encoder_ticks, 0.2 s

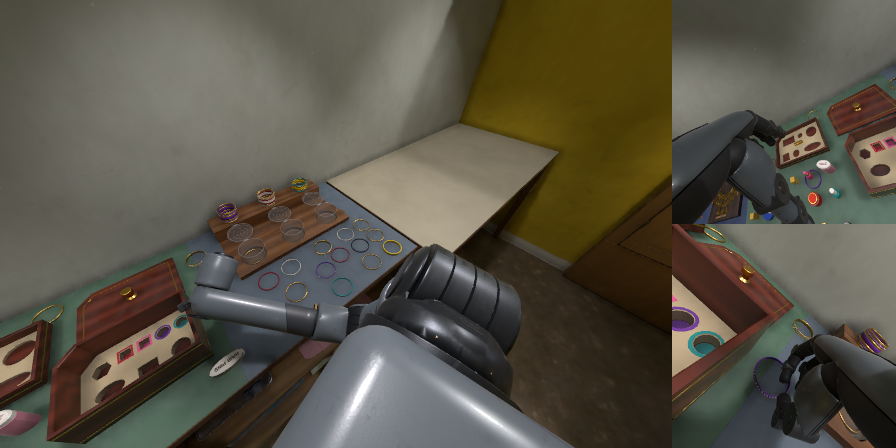R joints 12 12 -25 99 -6 -75 38, 585 -144 25, 0 1 -100, 99 -12 0, 4, tips 18 32 108, 25 61 109, 6 44 75, -13 40 67. L joints 104 100 -86 108 -86 66 -148, 537 274 383, 0 0 -100, -100 0 0, 96, tips 17 13 122, 29 -106 123, 6 -107 125, -18 -107 121. Torso joints 656. Base. Head -54 43. Camera 99 -67 630, 43 -59 -68, -81 -59 0
2188,2179,1759,3176,1977,1198,2485,4,18,32,108,25,61,109,6,44,75,-13,40,67,3226,3191,1070,3277,1070,2798,362,96,17,13,122,29,-106,123,6,-107,125,-18,-107,121,656,0,0,2048,1434,2538

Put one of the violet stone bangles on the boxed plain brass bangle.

2183,2178,1756,3161,1972,1216,2490,4,18,32,107,26,61,109,6,44,74,-13,40,66,3226,3191,1070,3276,1070,2798,362,96,17,13,122,29,-106,123,6,-107,125,-18,-107,121,656,0,0,2048,1434,2538
